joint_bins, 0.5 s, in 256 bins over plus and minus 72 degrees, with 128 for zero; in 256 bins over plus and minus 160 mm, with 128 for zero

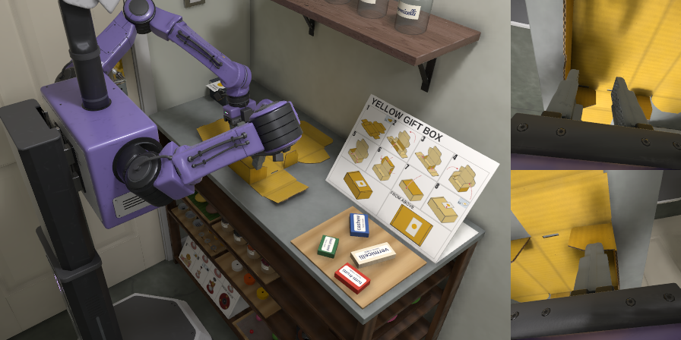R joints 124 33 46 110 -43 -55 -23, 460 -87 72, 0 27 -96, -100 -2 0, 0. L joints 124 17 52 99 -36 -62 -12, 478 11 101, 1 -19 -98, 100 2 1, 44. Torso joints 729. Base. Camera -228 -1040 980, 46 64 -62, 82 -58 1

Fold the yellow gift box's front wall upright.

128 128 128 128 128 128 128 0 126 125 126 140 114 146 136 120 128 128 128 128
